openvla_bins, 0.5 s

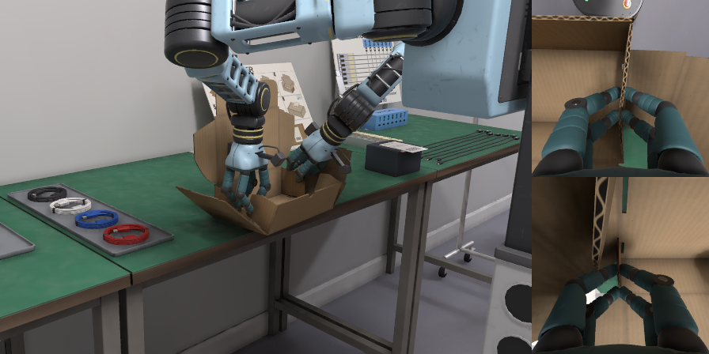R 72 -11 1366, -53 60 61, -64 19 -74, 0, tips 18 -9 129, 19 4 129, -19 3 130, -19 -5 130. L -41 56 1186, -4 95 30, -64 21 -74, 0, tips 18 9 128, 19 -5 128, -19 -7 128, -19 7 128. Base. Camera 426, 3 -96 -27

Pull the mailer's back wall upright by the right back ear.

128 128 128 128 128 128 0 128 128 128 128 128 128 128 128 128 128 128 128 133 144 140 148 121 150 0 128 128 128 128 128 128 128 128 128 128 128 128 128 128 128
